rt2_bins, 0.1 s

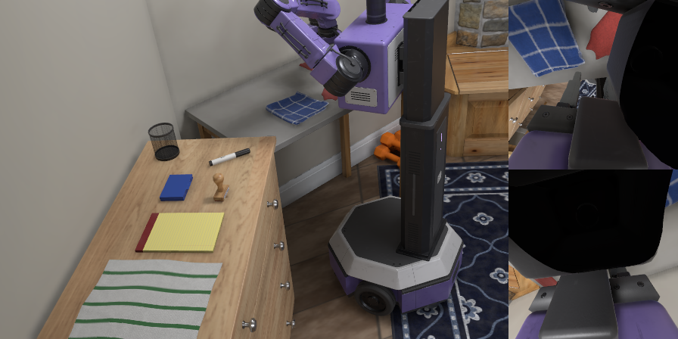R 355 -163 221, -4 4 -100, 67 74 0, 45. L 280 -81 219, 0 0 -100, -67 -74 0, 45. Base. Camera -535 1606 1093, 49 -66 -57, -85 -51 -14

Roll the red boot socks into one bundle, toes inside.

0 128 128 128 128 128 128 133 128 128 128 128 128 128 134 124 128 116
